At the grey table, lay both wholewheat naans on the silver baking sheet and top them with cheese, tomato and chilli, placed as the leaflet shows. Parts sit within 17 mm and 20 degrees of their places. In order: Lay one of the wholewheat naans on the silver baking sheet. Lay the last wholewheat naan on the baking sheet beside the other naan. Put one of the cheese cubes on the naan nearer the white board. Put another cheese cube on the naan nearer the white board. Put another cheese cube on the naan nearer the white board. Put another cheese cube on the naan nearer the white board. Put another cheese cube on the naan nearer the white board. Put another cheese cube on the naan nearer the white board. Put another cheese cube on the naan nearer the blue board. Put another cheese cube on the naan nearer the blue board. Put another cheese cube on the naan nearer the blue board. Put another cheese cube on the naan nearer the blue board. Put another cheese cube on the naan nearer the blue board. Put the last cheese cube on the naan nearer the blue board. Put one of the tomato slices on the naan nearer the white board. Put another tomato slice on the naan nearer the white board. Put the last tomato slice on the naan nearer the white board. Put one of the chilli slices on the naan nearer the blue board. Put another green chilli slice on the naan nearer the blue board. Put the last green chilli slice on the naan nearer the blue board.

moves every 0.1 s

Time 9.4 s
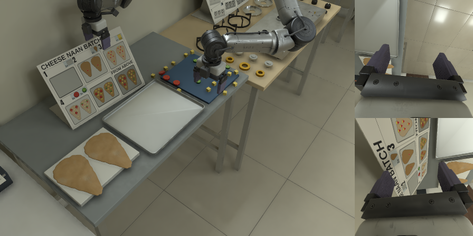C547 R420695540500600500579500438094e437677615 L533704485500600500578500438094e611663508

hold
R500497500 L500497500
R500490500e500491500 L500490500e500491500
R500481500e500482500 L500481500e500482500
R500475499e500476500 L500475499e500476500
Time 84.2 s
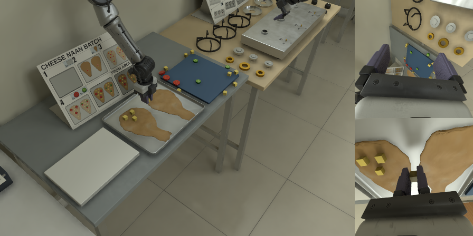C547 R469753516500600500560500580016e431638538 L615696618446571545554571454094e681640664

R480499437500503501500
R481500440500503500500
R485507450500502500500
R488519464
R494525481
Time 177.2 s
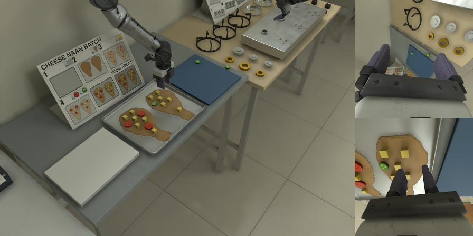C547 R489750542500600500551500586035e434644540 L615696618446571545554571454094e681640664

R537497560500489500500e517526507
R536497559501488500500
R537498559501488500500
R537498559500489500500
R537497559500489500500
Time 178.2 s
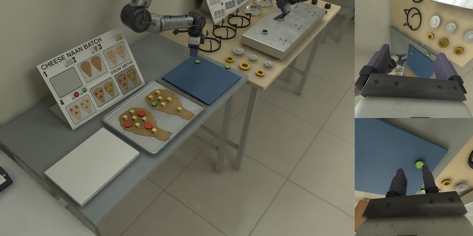C547 R525747599500600500515500599035e461675556 L615696618446571545554571454094e681640664

R508500513
hold
R500500500
hold
hold
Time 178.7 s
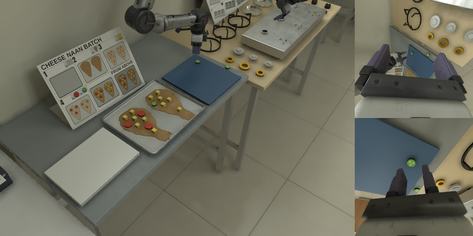C547 R527747603500600500512500599035e464677558 L615696618446571545554571454094e681640664

hold
R503507497
R506515494
R507520494
R505521497
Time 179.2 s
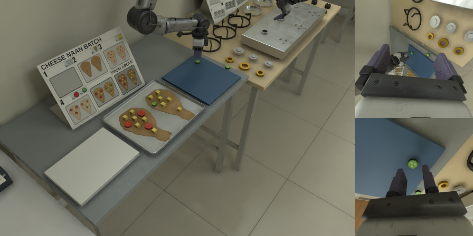C547 R529753601500600500512500599035e466678558 L615696618446571545554571454094e681640664

R502521499
R501520500
R500519500
R500516500
R500509500
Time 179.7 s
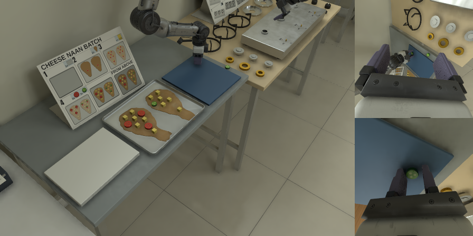C547 R530763601500600500512500599035e468680561 L615696618446571545554571454094e681640664

R500503499
Re503499497
R500500500500500500497
hold
hold
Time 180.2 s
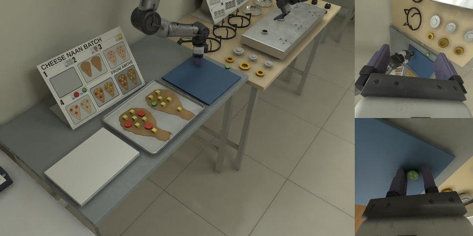C547 R530763601500600500512500599035e469680560 L615696618446571545554571454094e681640664

hold
R500500500500500500497
hold
R500500500500500500497
hold
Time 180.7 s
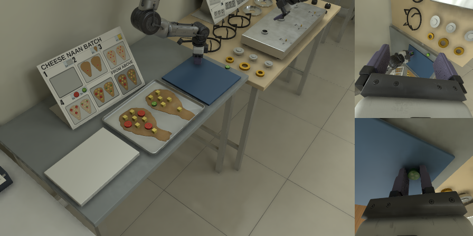C547 R530763601500600500512500599026e469680560 L615696618446571545554571454094e681640664

R500500500500500500497
hold
R500499500
R500494500500500500497
R500487500
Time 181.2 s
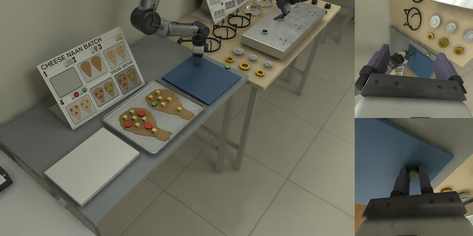C547 R530762601500600500512500599023e469680560 L615696618446571545554571454094e681640664

R500477499
R500471499500500500497
R500479500
hold
hold
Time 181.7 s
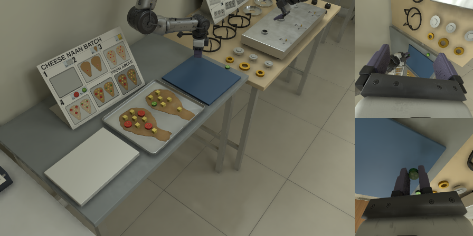C547 R530753601500600500512500599021e466678558 L615696618446571545554571454094e681640664

hold
R495500491500502500497
R488500480500505500500
R477500464500509500500e476482481
R470500453500511500500
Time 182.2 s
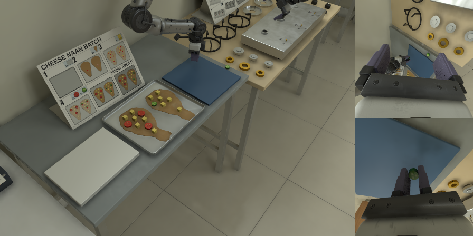C547 R523753591500600500521500598020e461674554 L615696618446571545554571454094e681640664

R466499446500513500500
R465500444500514500500
R464500443500514500500
R464500443500514500500e472467483
R464500442500514500500e476468484
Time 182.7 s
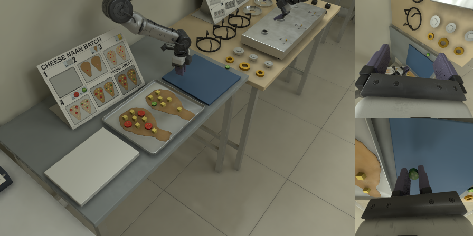C547 R507753565500600500542500591020e444658545 L615696618446571545554571454094e681640664

R465500443500515500500e480471487
R466502446500515500500
R470505452500514500500
R478515465500509500500
R487524478
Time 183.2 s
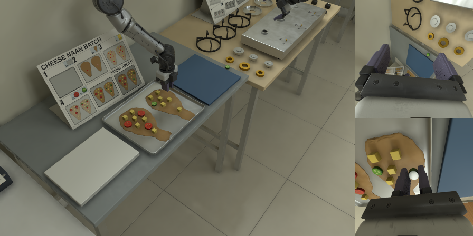C547 R490757538500600500562500578020e437648540 L615696618446571545554571454094e681640664

R495526491
R498520498500500500514
R499510501
hold
hold
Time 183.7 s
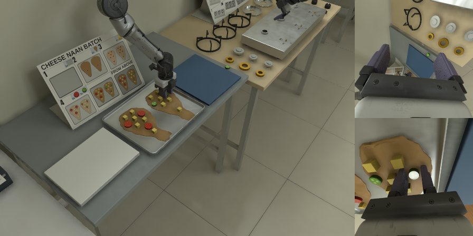C547 R490764537500600500563500578034e441652541 L615696618446571545554571454094e681640664

R501500500
hold
hold
hold
R500488500
R502477501500501500500
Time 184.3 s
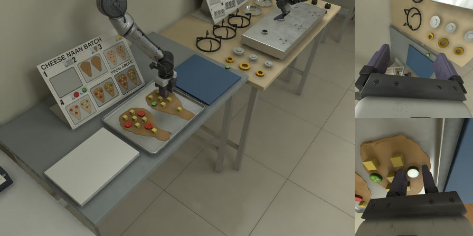C547 R490761537500600500563500578034e440651541 L615696618446571545554571454094e681640664

R510470507499506500500
R522472516500512500500
R538481528500521500500e507511505
R549492535500527500500e519527509
R556499540500531500500e527537516
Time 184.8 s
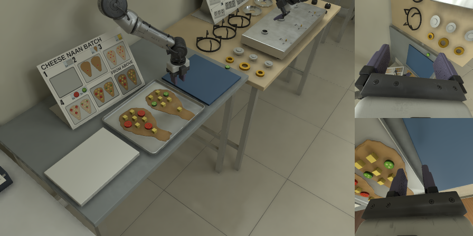C547 R503751547500600500581500558034e440653543 L615696618446571545554571454094e681640664

R557500541500532500500e530541521
R557499541500532500500e534541526
R558499541500532500500e537541530
R558499541500532500500e540539534
R558500541500533500500e543537537
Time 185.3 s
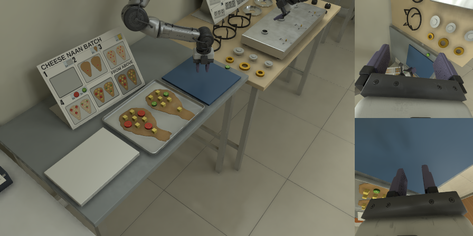C547 R536751570500600500600500500034e458674556 L615696618446571545554571454094e681640664

R557499541500532500500e545533541
R557499541500532500500e547528544
R555499540500531500500e547523545
R551499537500529499500e545517544
R540499529500522500500e536511535
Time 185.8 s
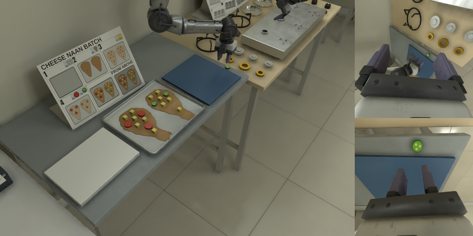C547 R564750590500600501585500448034e482688578 L615696618446571545554571454094e681640664

R527499520500515500500e525505524
R513500509499508500500
hold
R500500500
hold
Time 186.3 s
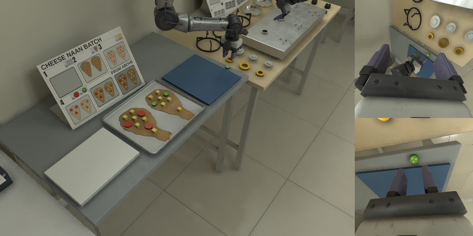C547 R569750594500600500580500440034e489689585 L615696618446571545554571454094e681640664

hold
hold
R500512500
R500523500
R500529500
R500528500
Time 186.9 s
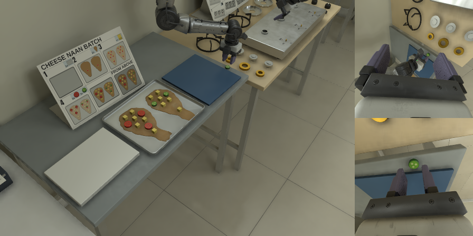C547 R569758594500600500580500440034e491689586 L615696618446571545554571454094e681640664

R500525499e507501499
R500521500e506500498
R500512499
R500504501
hold
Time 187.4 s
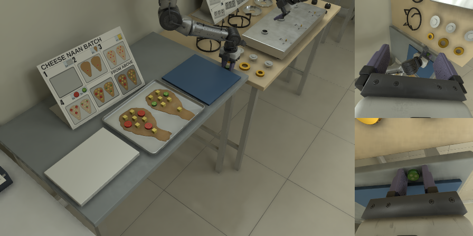C547 R569766593500600500580500440034e493689586 L615696618446571545554571454094e681640664

R500499500500500500497
hold
hold
R500500500500500500497
hold
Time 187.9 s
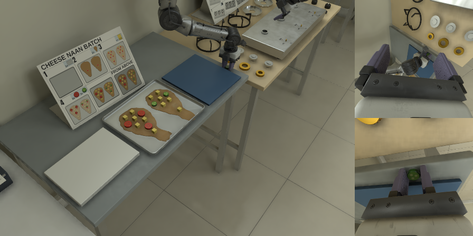C547 R569766593500600500580500440028e493689586 L615696618446571545554571454094e681640664

R500500500500500500497
hold
R500500500500500500497
hold
hold
R500499500500500500497
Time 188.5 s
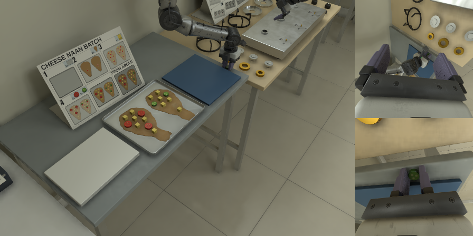C547 R569766593500600500580500440024e493689586 L615696618446571545554571454094e681640664

R500494500
R500488500
R500478500
R500471500500500500497
R499479500
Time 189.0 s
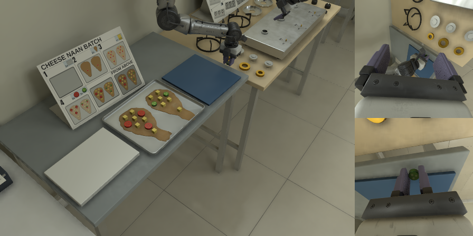C547 R569759593500600500580500440022e491689586 L615696618446571545554571454094e681640664

R499492500
hold
R501500500
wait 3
R501500499
hold
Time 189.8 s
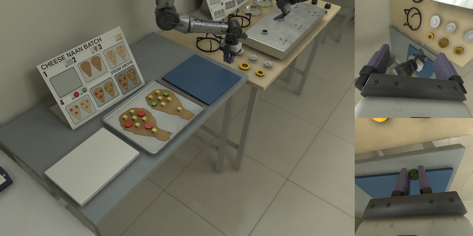C547 R569756593500600500580500440021e490689586 L615696618446571545554571454094e681640664

hold
hold
R492499492500496500500
R483499482500491500500e484497480
R470499468500485500500e473493467
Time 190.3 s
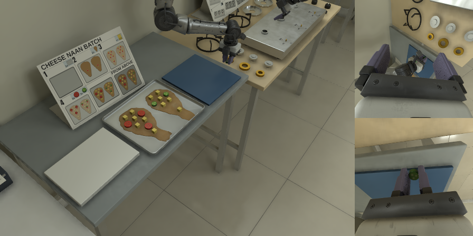C547 R566755590500600500583500444021e487689582 L615696618446571545554571454094e681640664

R463499459500481500500e465489460
R457498453500478500500e461484457
R454498450500476500500e460479456
R453498450500476500500e461475458
R453498450501476500500e463472460
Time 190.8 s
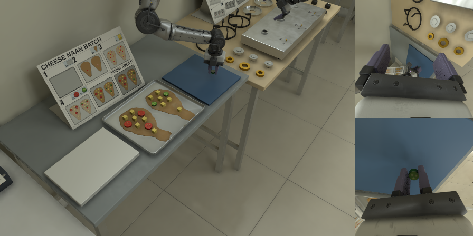C547 R547755569500600500597500476021e468680561 L615696618446571545554571454094e681640664

R454498450501476500500e466470463
R454498449500476500500e468469466
R454498450500476500500e471468470
R454498450500476501500e473467473
R454498450500476500500e476467476
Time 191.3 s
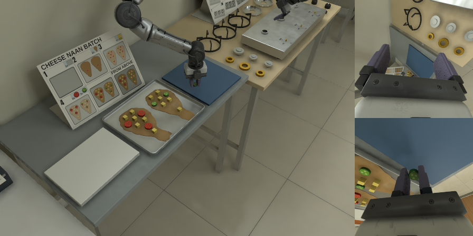C547 R521753541500600500597500523021e452664544 L615696618446571545554571454094e681640664

R455498450500476500500
R457500454500475500500
R462503459500476500500
R473514470500484500500
R483524481
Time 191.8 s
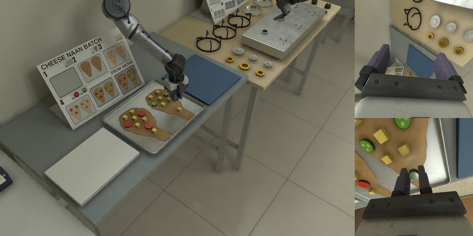C547 R500755519500600500581500558021e445652537 L614696618446571545554571454094e681640664

R493526493
R497519498499500500510
R499510500
R500504500
hold
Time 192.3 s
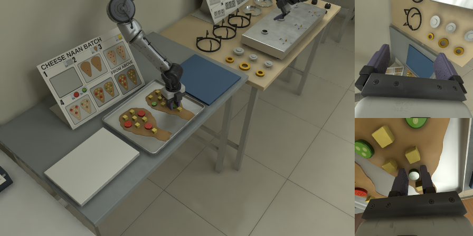C547 R498764517500600500581500559031e448656538 L615696618446571545554571454094e681640664

hold
hold
R500491500
R501480500
R501468502e485481494
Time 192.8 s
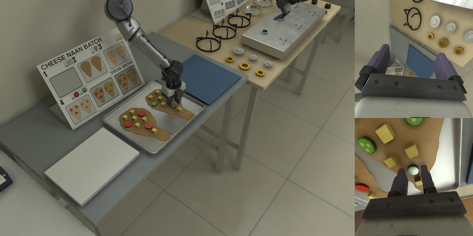C547 R499758517500600500581500559031e446654537 L615696618446571545554571454094e681640664

R503462506500502500540
R506462514501515500540
R510466521501529500540
R514467529501540500540
R517464534500545500540
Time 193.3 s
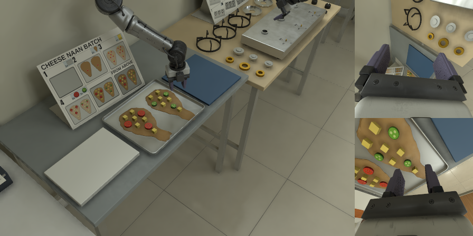C547 R504739527500600500598500520050e438647539 L615696618446571545554571454094e681640664

R517462537500547500540
R517462537501546500539e493503511
R517464536501544500500e496505510
R517466532500541500500e499509511
R513474527500533500500e501510510
